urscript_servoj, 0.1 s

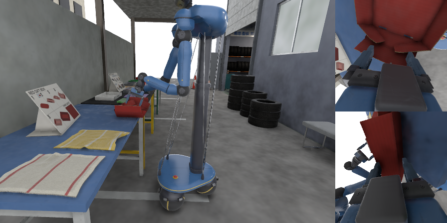R joints 32 16 58 61 -110 -27, 453 -235 875, 5 94 -34, -2 -34 -94, 62. L joints -16 -8 119 -5 -91 -76, 440 136 917, 35 0 -94, -94 1 -35, 94. Torso joints 751. Base. Camera 195 1505 1232, -2 -97 -26, -100 1 3
servoj([0.5623, 0.2725, 1.0176, 1.0603, -1.9250, -0.4642]) # right
rq_move(88) # right
servoj([-0.2749, -0.1475, 2.0732, -0.0936, -1.5828, -1.3222]) # left
rq_move(1) # left
set_torso([0.751])
set_base([0.000, 0.000, 0.0000])

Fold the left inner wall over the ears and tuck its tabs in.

servoj([-0.2760, -0.1475, 2.0547, -0.1021, -1.5681, -1.2943]) # left
set_base([0.000, 0.000, -0.0003])
